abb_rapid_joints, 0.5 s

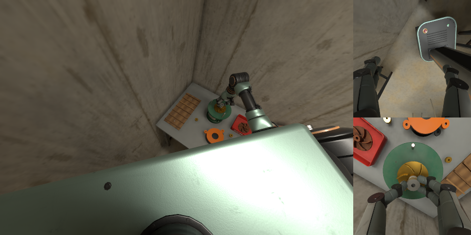R joints 9 30 86 29 -96 -83, 461 -422 177, 0 0 -100, 15 99 0, 18, tips 0 -17 145, 12 18 147, -12 17 146. L joints -58 10 116 6 -58 80, 70 275 54, 0 0 -100, -27 -96 0, 126, tips 0 75 146, 12 -74 147, -12 -74 147. Torso joints 907. Base. Camera 111 -15 867, 42 -10 -90, -23 -97 0
T_ROB_R: MoveAbsJ [9.1,29.7,86.3,29.3,-95.7,-83.3], vmax, fine, tool0;
T_ROB_R: g_MoveTo 18.0;
T_ROB_R: Set_thumb [0.0,-17.2,144.9];
T_ROB_R: Set_index [11.5,18.4,146.5];
T_ROB_R: Set_middle [-11.5,17.4,145.9];
T_ROB_L: MoveAbsJ [-57.7,10.1,115.5,6.3,-57.6,79.6], vmax, fine, tool0;
T_ROB_L: g_MoveTo 126.1;
T_ROB_L: Set_thumb [0.0,75.0,145.5];
T_ROB_L: Set_index [11.5,-73.6,146.7];
T_ROB_L: Set_middle [-11.5,-73.9,146.8];
Set_torso [906.5];
Set_base [0.0,0.0,0.0];

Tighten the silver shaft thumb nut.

T_ROB_R: MoveAbsJ [9.1,29.5,86.4,29.2,-96.0,-16.3], vmax, fine, tool0;
T_ROB_R: g_MoveTo 3.1;
T_ROB_R: Set_thumb [0.0,-5.7,140.5];
T_ROB_R: Set_index [11.5,9.4,143.8];
T_ROB_R: Set_middle [-11.5,10.5,143.5];
T_ROB_L: Set_thumb [0.0,75.2,145.4];
T_ROB_L: Set_index [11.5,-74.1,146.5];
T_ROB_L: Set_middle [-11.5,-74.0,146.7];
